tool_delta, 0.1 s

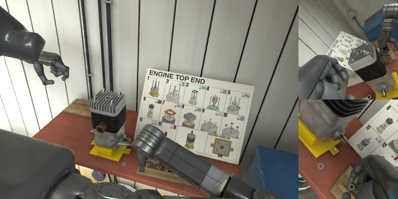R 4 588 537, -1 100 -1, 1 1 100, 10, tips 17 29 106, 18 64 107, 6 43 74, -10 40 66, -21 39 59. L -296 371 695, 38 93 0, -93 38 -2, 17, tips 17 -24 106, 17 -69 108, 6 -43 74, -10 -41 66, -22 -39 60. Base. Camera 633, 3 52 85, 100 -5 0

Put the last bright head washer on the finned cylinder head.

R520511509499499519501t500499501i499501501m500500500r500500501l500500500 L500500500500500500501t500500500i500500500m500500500r500500500l500500500 B500500500
